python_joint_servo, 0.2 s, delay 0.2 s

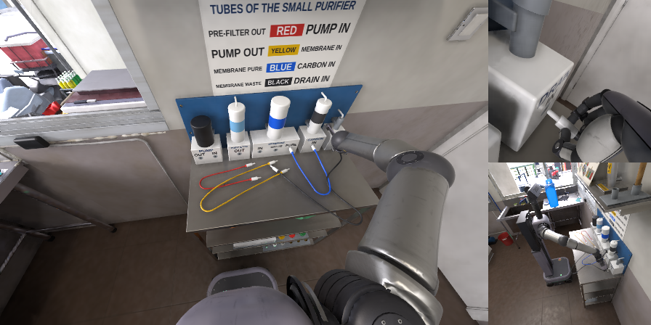R joints 107 52 28 63 71 43 -51, 580 -521 33, 39 0 -92, 0 -100 0, 1, tips 15 31 89, 15 51 91, 5 38 53, -9 37 47. Torso joints 722. Base. Head -8 52. Camera 125 -13 607, 61 -8 -79, -14 -99 0
arm.servo_j([1.867, 0.900, 0.491, 1.096, 1.247, 0.750, -0.884])
arm.gripper.move(0.001)
arm.move_thumb(0.015, 0.031, 0.089)
arm.move_index(0.015, 0.051, 0.091)
arm.move_middle(0.005, 0.038, 0.053)
arm.move_ring(-0.009, 0.037, 0.047)
torso.move(0.722)
base.move(0.000, 0.000, 0.000)
head.move(-0.139, 0.908)

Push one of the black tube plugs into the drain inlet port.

arm.servo_j([1.837, 0.875, 0.507, 1.048, 1.281, 0.744, -0.912])
arm.gripper.move(0.000)
arm.move_thumb(0.016, 0.046, 0.080)
arm.move_index(0.018, 0.036, 0.082)
arm.move_middle(0.005, 0.037, 0.053)
head.move(-0.138, 0.907)
